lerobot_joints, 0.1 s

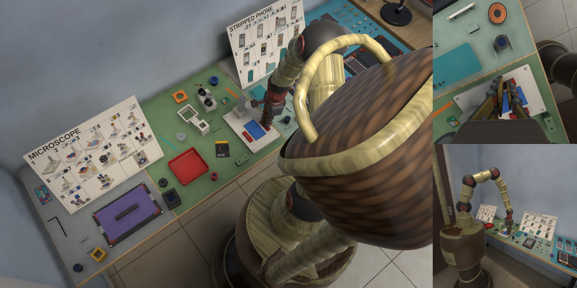R joints 43 18 41 102 0 20 80, 368 -317 848, 0 0 -100, -84 55 0, 7. Torso joints 277. Base. Camera 42 404 2092, 29 -35 -89, -73 -68 3
{"j1.pos": 43.3, "j2.pos": 17.7, "j3.pos": 41.0, "j4.pos": 101.6, "j5.pos": 0.3, "j6.pos": 19.6, "j7.pos": 79.8, "grip.pos": 5, "t1.pos": 276.9, "forward.pos": 0.0, "left.pos": 0.0, "turn_left.pos": 0.0}

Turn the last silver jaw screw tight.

{"j1.pos": 43.2, "j2.pos": 17.4, "j3.pos": 41.0, "j4.pos": 102.1, "j5.pos": 0.3, "j6.pos": 19.3, "j7.pos": 111.3, "grip.pos": 0, "t1.pos": 276.9, "forward.pos": 0.1, "left.pos": 0.2, "turn_left.pos": 0.0}
